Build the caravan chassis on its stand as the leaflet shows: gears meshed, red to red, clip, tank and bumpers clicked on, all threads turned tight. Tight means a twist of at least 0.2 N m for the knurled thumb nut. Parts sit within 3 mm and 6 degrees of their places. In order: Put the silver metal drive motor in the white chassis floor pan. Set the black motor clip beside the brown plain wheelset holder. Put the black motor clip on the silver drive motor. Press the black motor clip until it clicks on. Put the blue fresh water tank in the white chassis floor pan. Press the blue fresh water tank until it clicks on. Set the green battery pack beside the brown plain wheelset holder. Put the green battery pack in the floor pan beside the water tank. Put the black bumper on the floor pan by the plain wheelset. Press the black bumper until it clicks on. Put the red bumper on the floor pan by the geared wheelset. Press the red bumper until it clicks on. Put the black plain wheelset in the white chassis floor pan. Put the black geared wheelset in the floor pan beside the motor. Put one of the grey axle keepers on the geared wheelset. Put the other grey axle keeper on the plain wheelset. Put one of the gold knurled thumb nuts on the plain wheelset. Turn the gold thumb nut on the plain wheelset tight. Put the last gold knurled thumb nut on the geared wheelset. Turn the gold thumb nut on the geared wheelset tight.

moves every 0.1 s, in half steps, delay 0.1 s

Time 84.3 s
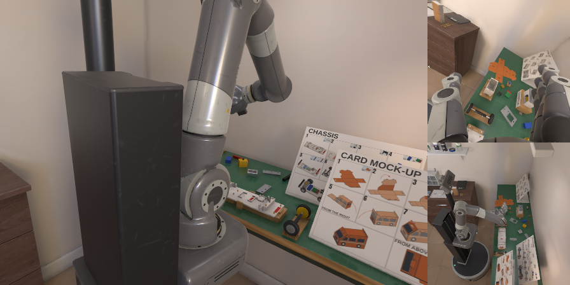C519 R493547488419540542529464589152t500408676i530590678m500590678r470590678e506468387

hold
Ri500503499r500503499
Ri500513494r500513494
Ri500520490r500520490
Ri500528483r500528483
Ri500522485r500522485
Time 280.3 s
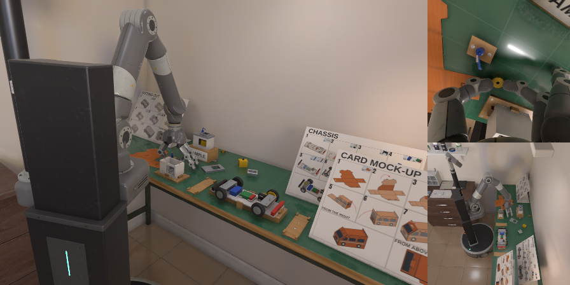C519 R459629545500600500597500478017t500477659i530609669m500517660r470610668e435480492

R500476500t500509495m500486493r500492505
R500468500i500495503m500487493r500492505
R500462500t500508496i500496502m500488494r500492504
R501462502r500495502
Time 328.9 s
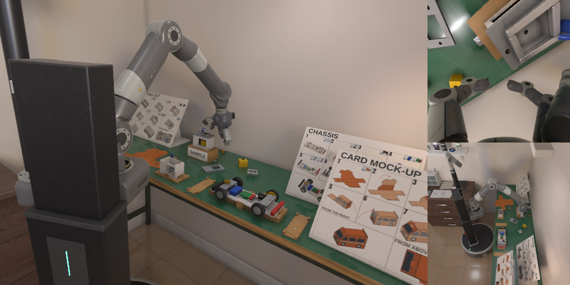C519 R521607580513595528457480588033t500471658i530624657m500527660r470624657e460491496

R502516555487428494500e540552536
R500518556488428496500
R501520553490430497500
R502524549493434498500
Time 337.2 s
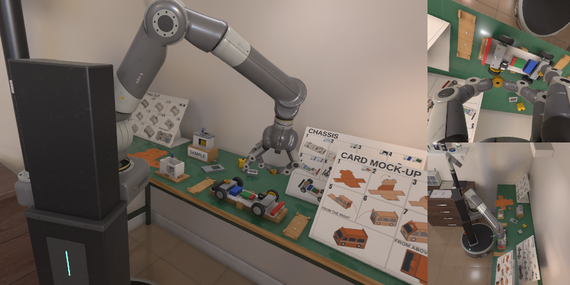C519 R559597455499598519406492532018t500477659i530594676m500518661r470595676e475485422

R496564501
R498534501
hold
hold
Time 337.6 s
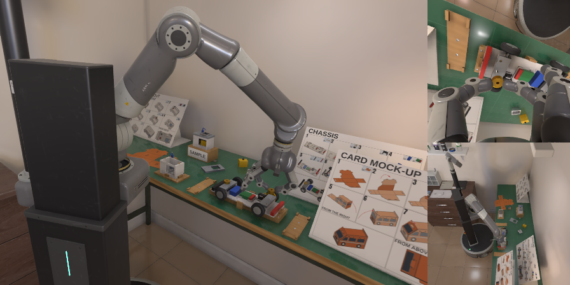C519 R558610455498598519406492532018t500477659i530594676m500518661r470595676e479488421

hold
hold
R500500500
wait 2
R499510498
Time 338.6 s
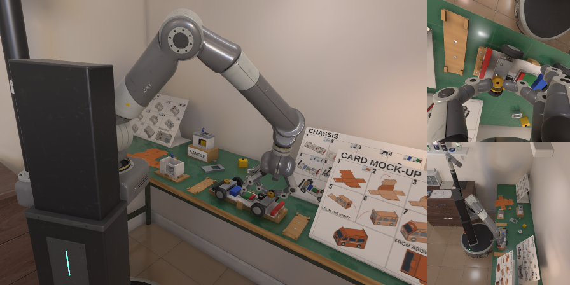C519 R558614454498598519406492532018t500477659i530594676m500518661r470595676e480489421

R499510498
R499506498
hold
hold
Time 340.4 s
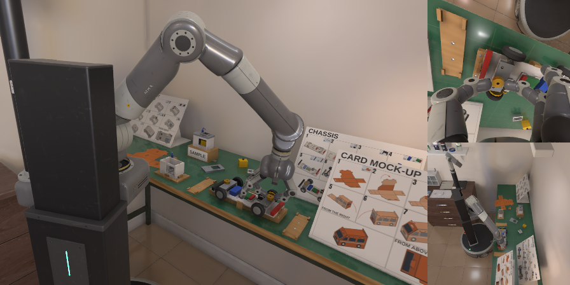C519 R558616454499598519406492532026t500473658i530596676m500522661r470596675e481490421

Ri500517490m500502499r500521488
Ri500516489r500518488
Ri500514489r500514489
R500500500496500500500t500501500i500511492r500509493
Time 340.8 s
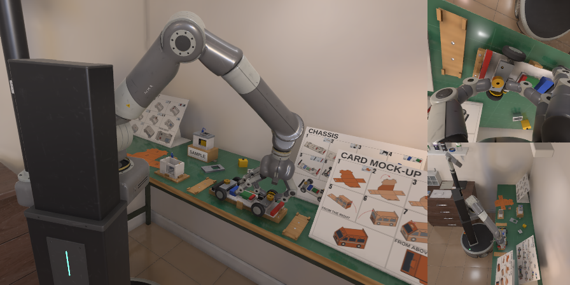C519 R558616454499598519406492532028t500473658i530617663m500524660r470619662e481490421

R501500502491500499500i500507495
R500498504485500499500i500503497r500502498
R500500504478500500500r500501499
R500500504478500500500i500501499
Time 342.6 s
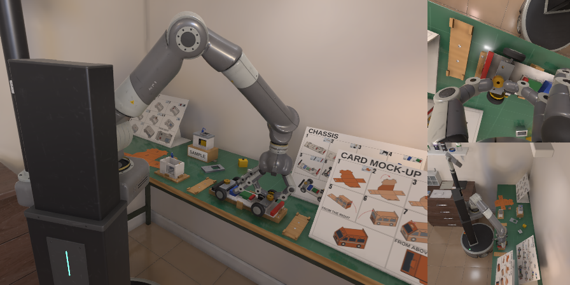C519 R558616455499600500406499533018t500476658i530619662m500518660r470624657e482488431

Rt500509496i500502499m500487493r500494505
Rt500515493i500497502m500479487r500493506
R500500500500524500500t500516492i500492506m500477485r500492506
R500500500498568501500t500517491i500492506m500475484r500492506
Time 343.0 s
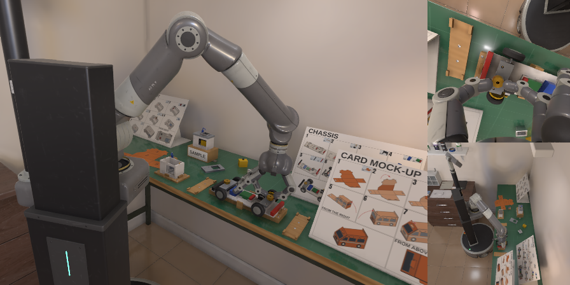C519 R558616455499600500408499540018t500477658i530617663m500518660r470618662e482488432

R501502502498600501500t500517491i500492506r500492506
R501502502498608501500i500492505m500474484r500492505
R500502500500608500500i500492505r500492505
R502502499500608500500i500492505r500492505
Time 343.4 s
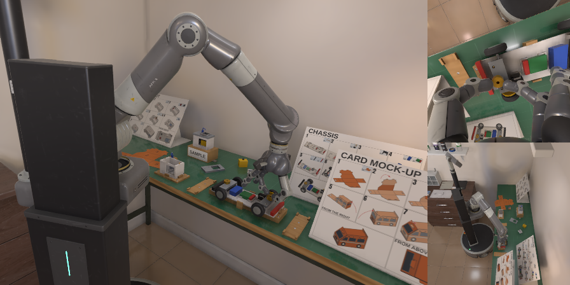C519 R558616455499600500465500594018t500477658i530607670m500518661r470608669e482487439

R502502499498606501500i500492504r500492505
R502502499498606501500i500494503r500492505
R502502499500608500500
R502502499500608500500i500495502r500496502
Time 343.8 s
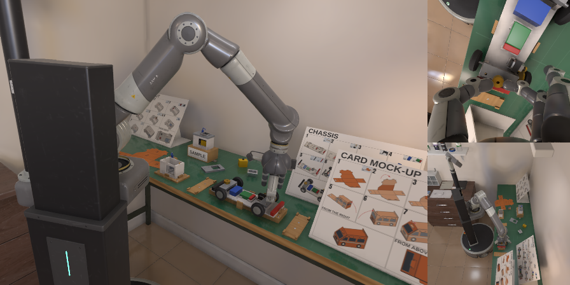C519 R559616455499600500546500589018t500477659i530600674m500518661r470599675e481487446

R501502497498608501500e499500524
R501502497498608501500
R499502498497606499500
R499502498497606499500m500475485r500498500
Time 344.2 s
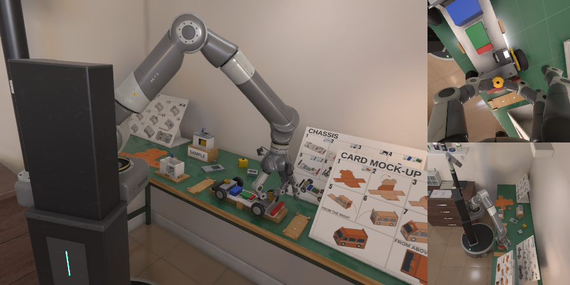C519 R559616455499600500597501525018t500477659i530595676m500518661r470597676e481487452

R499502498500608500500
R499502498500608500500
R499502498498606501500
R497502499498608501500
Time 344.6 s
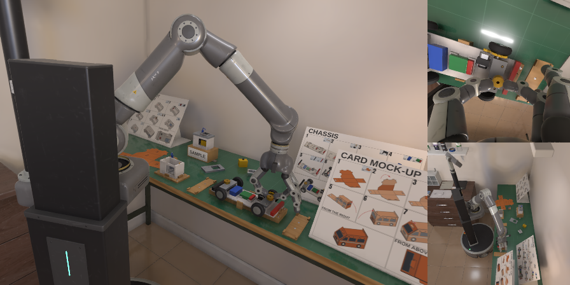C519 R559616454499600500584501445018t500477659i530595676m500518661r470595676e480488460

R497502499498608501500
R497502499498606501500
R497502499497606499500e495508532
R497502499497608499500
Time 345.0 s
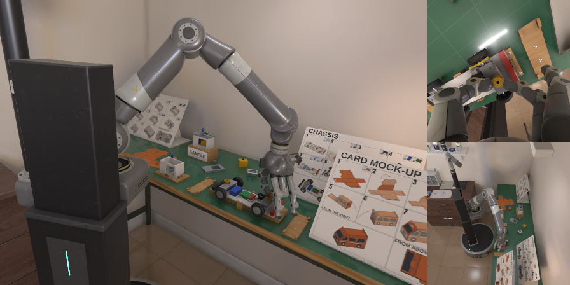C519 R559616454499600500515500401017t500477659i530595676m500518661r470595676e480490468

R497502499498608501500
R498502501498608501500
R498502501498606501500
R498502501498606501500t500515491m500476485
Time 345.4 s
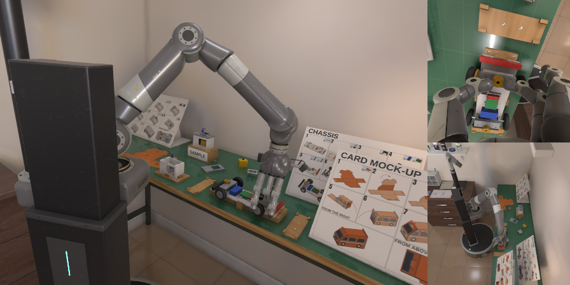C519 R558616454499600500436500423017t500477659i530595676m500518661r470595676e479493477

R498502501498606501500
R499502503498606501500
R499502503498608501500e501528547
R499500503498608501500
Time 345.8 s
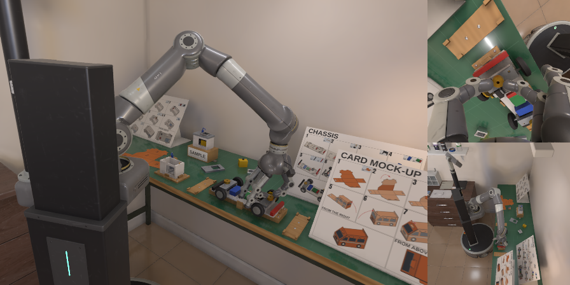C519 R558616454499600500400499496018t500477659i530595676m500518661r470595676e479499488

R500500500498582501500
R501500502500536500500
hold
hold
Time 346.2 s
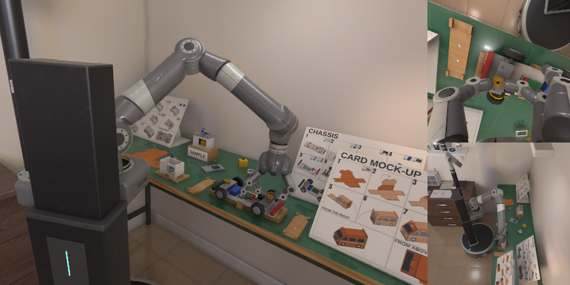C519 R558616455499600500406499533017t500477659i530595676m500518661r470595676e479503493

R500502500t500512494m500481490
R499504498498492501500t500504498m500493497
R499504498500456500500t500499500m500501500
R499504498501416502500t500498500m500502500
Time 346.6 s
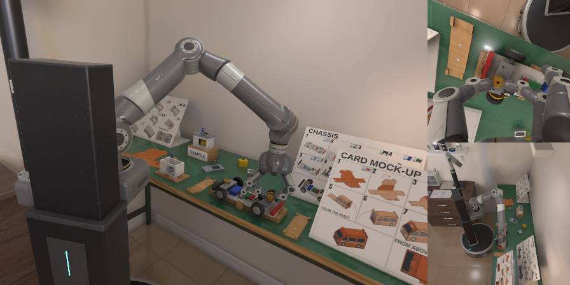C519 R558616455499600500402500519018t500477658i530595676m500518661r470595676e479501491

R499504498501398502500t500496500m500504500
R500500500502394499500t500495500m500505500
R500498500502396499500i500514493m500505500r500514493
R501498497502396499500t500499500i500520489r500520489
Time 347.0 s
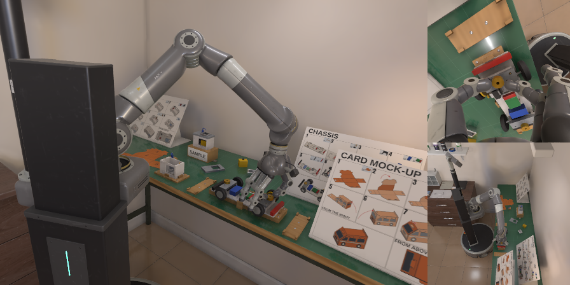C519 R558616454499600500418499443027t500473658i530598675m500523661r470598675e479495481

R502500499502396499500i500522486m500501500e501476448
R500500500502398499500t500501500i500514490r500515489
R500498500500398500500i500510492m500500499r500511491
R502498499500398500500i500506495r500509493
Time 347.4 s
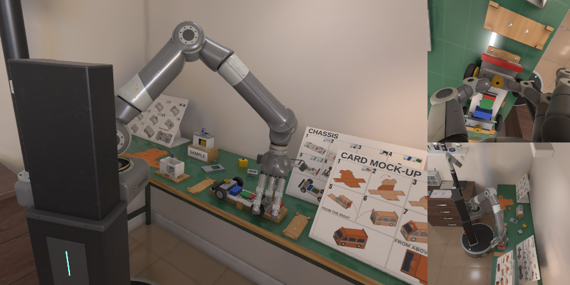C519 R558616454499600500485499401028t500473658i530620661m500524661r470619661e480491471

R502500499503396501500i500504496r500505496
R502500499503398501500
R500500500502398499500
R499500503502396499500
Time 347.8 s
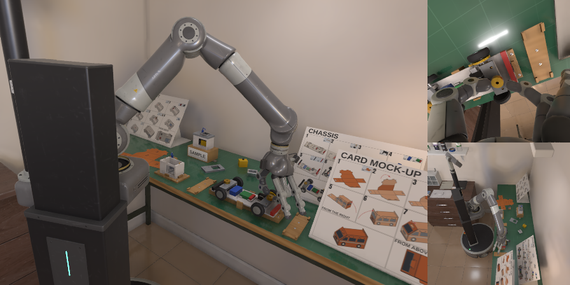C519 R559616454499600500561500421028t500473658i530624657m500524660r470624657e480488463

R500498500500398500500
R502498499500398500500
R501500502503398501500
R499500503503398501500
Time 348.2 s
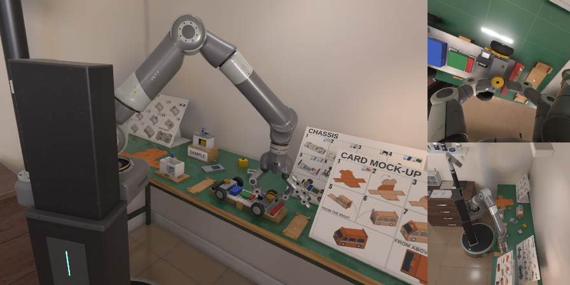C519 R559616454499600500599501489028t500473658i530624657m500524660r470624657e481487456

R498500501500398500500
R498500501500398500500e503498463
R500500500503398501500
R500500500503398501500
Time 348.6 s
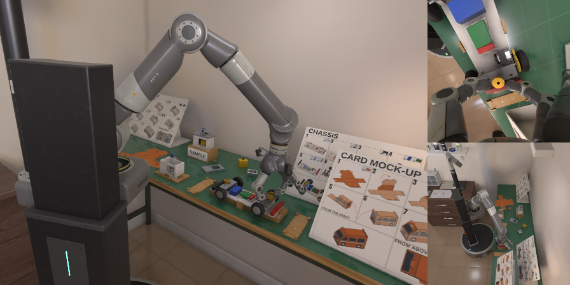C519 R559616455499600500577501564028t500473658i530624657m500524660r470624657e481487448

R499500503500398500500
R498500501500398500500
R497500499502398499500
R497500499502404499500
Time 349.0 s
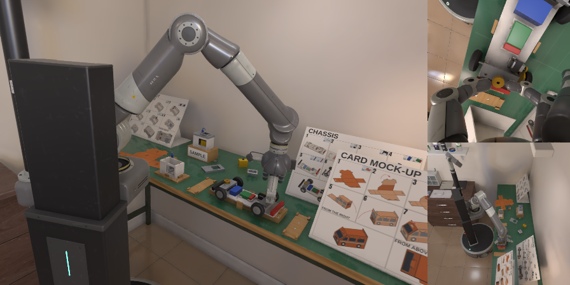C519 R558616455499600500507500600028t500473658i530624657m500524660r470624657e482487442

R500498500500442500500
R501500502500482500500
hold
hold
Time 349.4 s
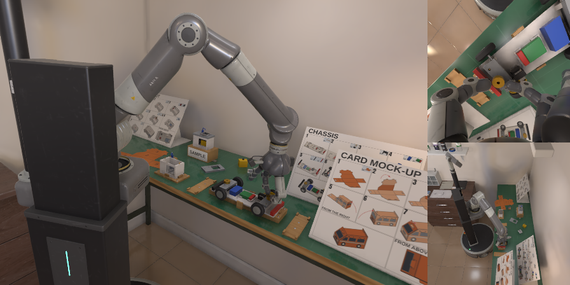C519 R558616455499600500481500598028t500473658i530624657m500524660r470624657e482487440

Rt500504500m500496500
Rt500505500m500490500
Rm500495500
Rt500504500m500495500
Rt500498500m500499500
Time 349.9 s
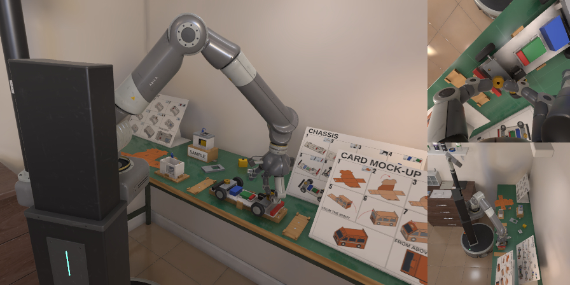C519 R558616455499600500481500598017t500478659i530624657m500518660r470624657e482487440

Rt500501498i500498502m500494497r500498502
R500500500500508500500i500497503r500496504
R502500499500544500500t500503499i500496504m500494498r500495505
R502500499500582500500t500503499i500495504r500496503
R502500499498598501500t500504499i500494504m500494498r500499501
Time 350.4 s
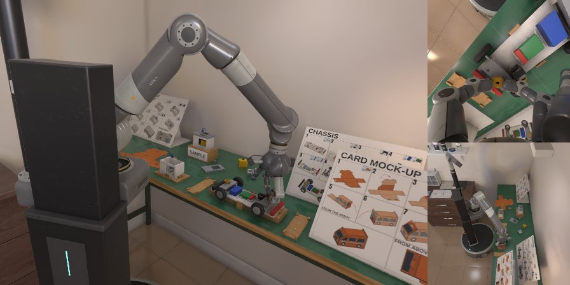C519 R558616455499600500505500600017t500477658i530621660m500517660r470620661e482487443

R501500497498602501500t500505498i500495504m500493497r500499501
R501500497500602500500i500496503m500492496r500497502
R499500498500600500500t500506497i500497503m500491496r500498501
R499500498498600501500i500497502m500490495r500499501
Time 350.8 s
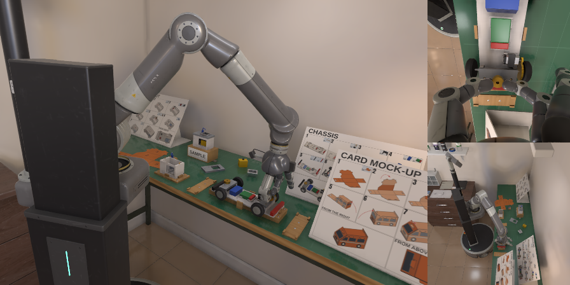C519 R559616455499600500574500567016t500477658i530615664m500517660r470617663e481487449

R499500498498602501500t500507497i500497502m500489495r500496503e499502524
R499500498498602501500
R499500498498600501500t500508496i500497502m500488494r500498502
R500500500497600499500m500487494r500498502
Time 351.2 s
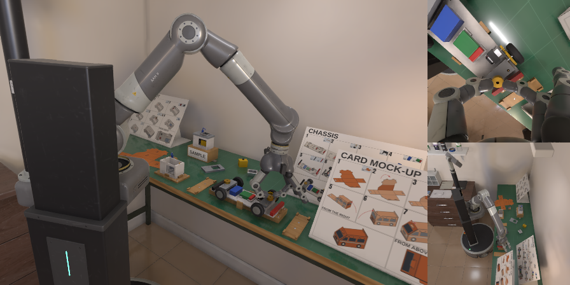C519 R559616454498600500600502494016t500478658i530612667m500517660r470614666e481488456

R498500501499602498500t500509495i500497502m500486493
R497500499499600498500i500497502m500485493r500499500
R497500499498600501500
R498500501498600501500t500510494i500497502m500484491r500501499
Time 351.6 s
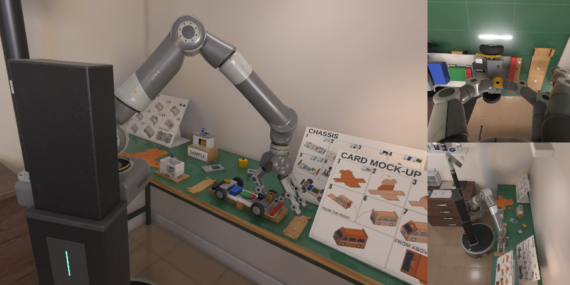C519 R559616454499600500566501425016t500478658i530609669m500517660r470612667e480489463

R498500501498602501500i500496502m500483491r500495503
R498500501498602501500t500511494i500496502m500482490r500492505
R498500501498600501500i500496502e498510533
R498500501497600499500t500512493i500496502m500481489r500493504
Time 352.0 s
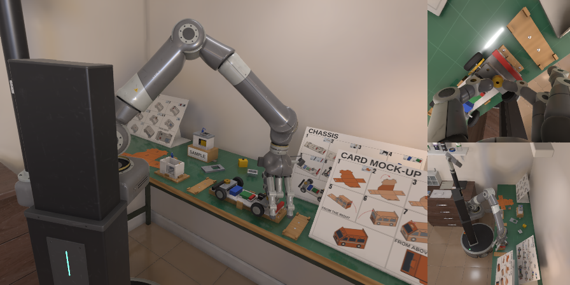C519 R558616454499600500493500400016t500478658i530605671m500517661r470607670e480491471

R498500501497602499500i500496502m500480489r500494503
R499500503498602501500t500513493i500496502m500480488r500494503
R501500502500600500500i500496502m500479487r500495503
R501500502500600500500i500496502r500495502
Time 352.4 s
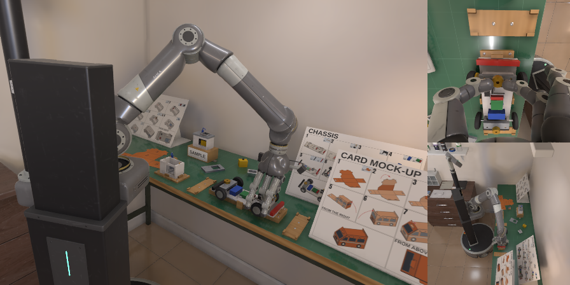C519 R558616454499600500424499435016t500478658i530600673m500517661r470600673e479495481

R498500501498602501500i500496502r500496502e500526543
R500500500498602501500m500479488r500497501
R500500500498600501500i500497501m500480488
R501500502498600501500
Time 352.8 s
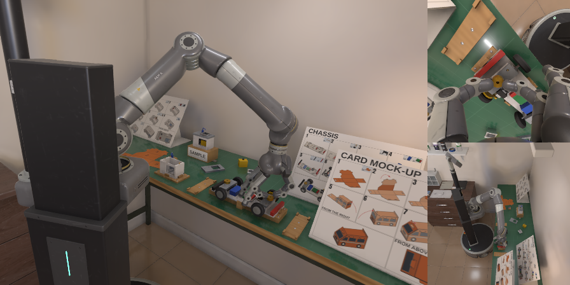C519 R558616455499600500400499509016t500478659i530596675m500517661r470596676e479501491

R501500502498594501500
R500500500500558500500
Rt500512493m500481489r500499501
hold
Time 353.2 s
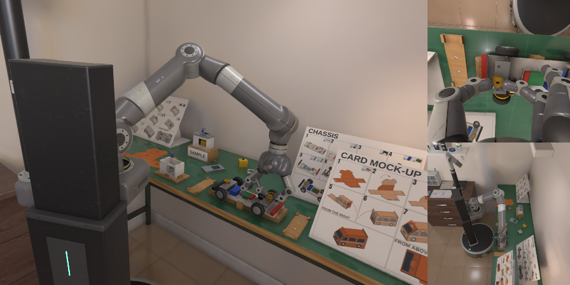C519 R558616455500600500420500560016t500478659i530594676m500517661r470595676e479507497

Rt500511493
Rt500509495m500486492
R500502500t500503499m500495498
R501502502500492500500t500499500m500501500r500501499
R500502500500456500500t500498500m500502500
